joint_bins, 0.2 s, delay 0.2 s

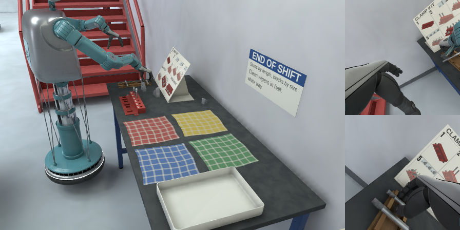R joints 49 16 -60 62 9 -60 66, 606 -165 23, 5 -1 -100, 96 -27 5, 22, tips 15 28 124, 21 65 125, 4 65 125. L joints 70 31 -69 118 38 -97 73, 473 98 249, 0 0 -100, -100 0 0, 96, tips 15 12 123, 21 -106 124, 4 -106 125. Torso joints 396. Base. Camera -324 -1927 834, 49 72 -49, 84 -55 2

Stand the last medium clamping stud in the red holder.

128 128 128 128 128 128 128 39 128 131 127 128 127 127 128 128 127 128 128 128 128 128 128 128 255 128 128 128 128 128 128 128 128 128 128 128 128 128
